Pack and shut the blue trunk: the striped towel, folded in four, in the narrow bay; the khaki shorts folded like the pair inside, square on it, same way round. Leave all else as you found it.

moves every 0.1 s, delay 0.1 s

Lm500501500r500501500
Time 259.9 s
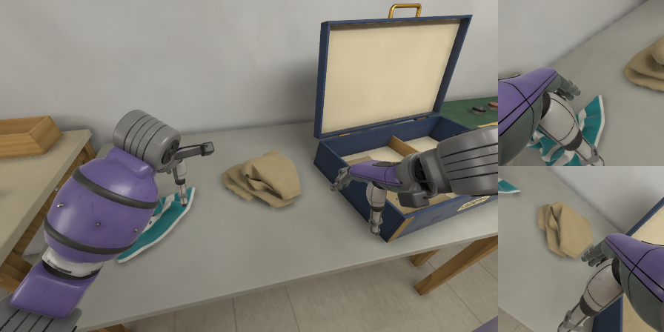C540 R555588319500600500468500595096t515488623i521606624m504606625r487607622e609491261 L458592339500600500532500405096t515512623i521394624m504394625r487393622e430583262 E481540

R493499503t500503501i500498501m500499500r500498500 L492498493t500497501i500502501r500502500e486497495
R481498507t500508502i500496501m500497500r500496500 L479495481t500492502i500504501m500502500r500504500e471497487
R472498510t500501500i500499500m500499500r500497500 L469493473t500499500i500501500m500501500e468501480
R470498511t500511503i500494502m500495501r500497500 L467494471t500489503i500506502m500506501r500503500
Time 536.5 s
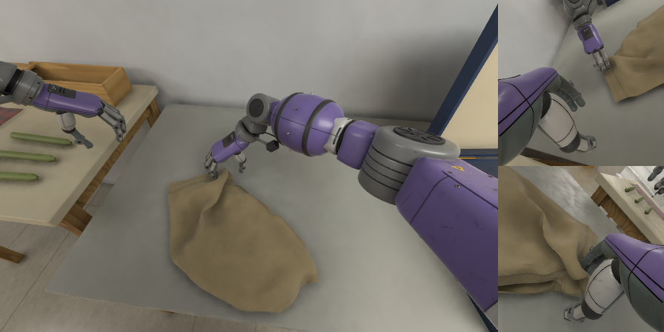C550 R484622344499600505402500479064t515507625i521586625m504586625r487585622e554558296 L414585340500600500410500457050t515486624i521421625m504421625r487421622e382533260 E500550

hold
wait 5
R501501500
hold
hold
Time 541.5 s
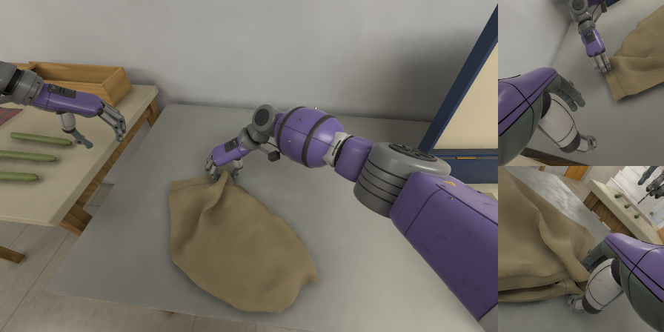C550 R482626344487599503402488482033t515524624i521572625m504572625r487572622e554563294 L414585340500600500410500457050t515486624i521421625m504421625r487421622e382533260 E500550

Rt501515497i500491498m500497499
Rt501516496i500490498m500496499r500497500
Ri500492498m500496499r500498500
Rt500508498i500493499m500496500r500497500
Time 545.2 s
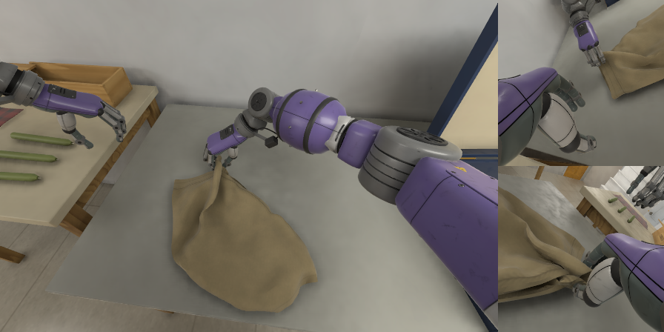C550 R480616345489599503402490483004t516542622i522560625m504561624r487558622e555557297 L414585340500600500410500457050t515486624i521421625m504421625r487421622e382533260 E500550

R497489501
R496488501500501498500
R496488501500501497500
R497488501500501497500
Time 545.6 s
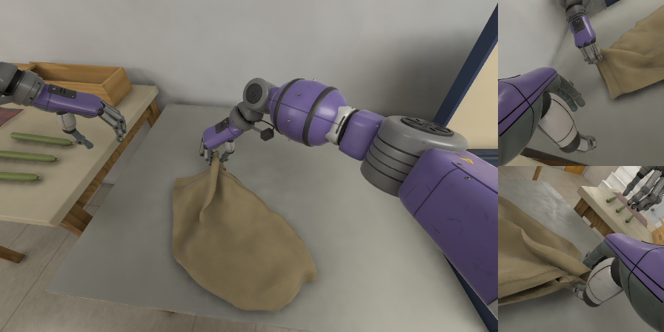C550 R478611346493600504402493484004t516542622i522560625m504561624r487558622e554554298 L414585340500600500410500457050t515486624i521421625m504421625r487421622e382533260 E500550

R497488501500501497500
R497489501
R496488501501500498500
R496489501501501497500
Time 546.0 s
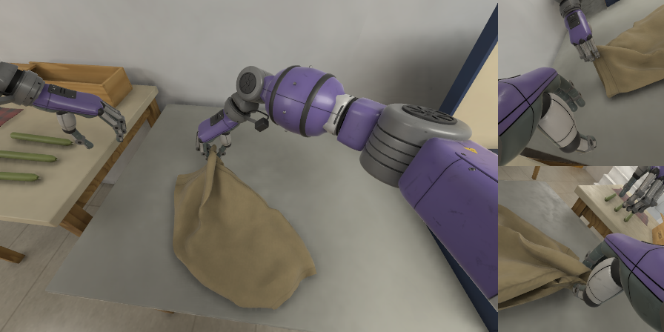C550 R477605346497600504401498485004t516542622i522560625m504561624r487558622e553550299 L414585340500600500410500457050t515486624i521421625m504421625r487421622e382533260 E500550

R498493500
hold
hold
hold
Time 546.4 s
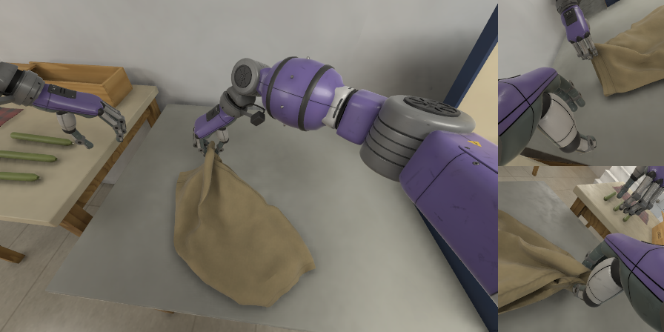C550 R476603346499600505401500486004t516542622i522560625m504561624r487558622e552548300 L414585340500600500410500457050t515486624i521421625m504421625r487421622e382533260 E500550

hold
hold
R498490499 L500500501501502498500
R496481498 L500501503501504496500
R495477498e501485503 L499502504501504496500
